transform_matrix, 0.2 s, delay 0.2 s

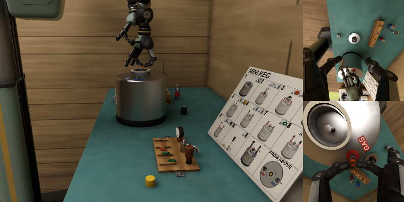R 464 74 230, -2 3 -100, -64 77 4, 10, tips 0 -16 129, 23 88 140, 0 12 130, -23 88 140. L 484 341 346, -3 -23 -97, 99 -15 1, 57, tips 0 38 145, 23 -101 131, 0 -37 146, -23 -100 132. Base. Camera 177 -1038 388, 27 92 -28, 96 -28 0
right matrix: -0.767 -0.641 -0.022 0.464 -0.642 0.766 0.034 0.074 -0.005 0.040 -0.999 0.230; gripper: 0.010; thumb: 0.000 -0.016 0.129; index: 0.023 0.088 0.140; middle: 0.000 0.012 0.130; ring: -0.023 0.088 0.140
left matrix: 0.147 0.989 -0.025 0.484 0.962 -0.149 -0.231 0.341 -0.232 0.010 -0.973 0.346; gripper: 0.057; thumb: 0.000 0.038 0.145; index: 0.023 -0.101 0.131; middle: 0.000 -0.037 0.146; ring: -0.023 -0.100 0.132
base: 0.000 0.000 0.000

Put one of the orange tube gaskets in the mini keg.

right matrix: -0.767 -0.642 -0.009 0.463 -0.641 0.766 0.048 0.074 -0.024 0.043 -0.999 0.223; gripper: 0.000; thumb: 0.000 -0.013 0.128; index: 0.023 0.082 0.143; middle: 0.000 0.006 0.126; ring: -0.023 0.082 0.143
left matrix: 0.147 0.989 -0.026 0.484 0.962 -0.149 -0.231 0.341 -0.232 0.009 -0.973 0.346; gripper: 0.058; thumb: 0.000 0.039 0.145; index: 0.023 -0.103 0.128; ring: -0.023 -0.104 0.128
